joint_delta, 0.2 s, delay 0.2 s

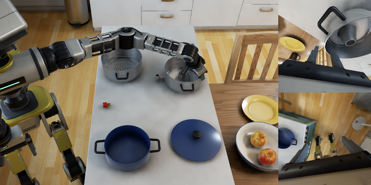R joints 115 27 -89 98 -66 98 -107, 397 -73 296, 0 0 -100, 0 -100 0, 110. L joints -29 83 33 60 57 -78 -123, 268 794 120, -5 47 -88, -100 1 7, 40. Torso joints 403. Base. Camera 976 14 1083, -58 36 -73, 53 85 0

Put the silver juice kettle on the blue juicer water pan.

L499501453495521538519488 B500500500
